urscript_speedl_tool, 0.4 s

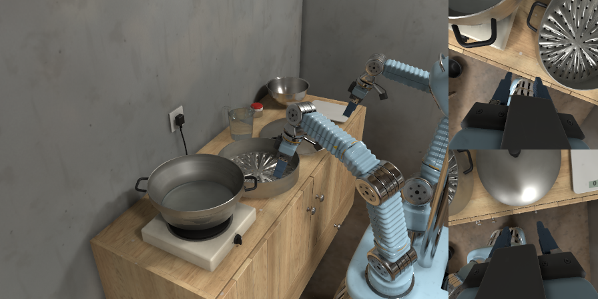R 475 825 1591, -29 94 18, 53 0 85, 56. L 148 839 1207, -27 96 6, 36 4 93, 47. Camera 1735, -3 53 85, 100 5 0

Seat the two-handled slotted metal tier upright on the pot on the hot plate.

speedl(in_tool([-0.014, 0.181, -0.009, 0.00, 0.63, 0.01]), a=5) # right
rq_move(103) # right
speedl(in_tool([0.084, 0.039, 0.100, 0.13, 0.54, -0.38]), a=5) # left
rq_move(127) # left
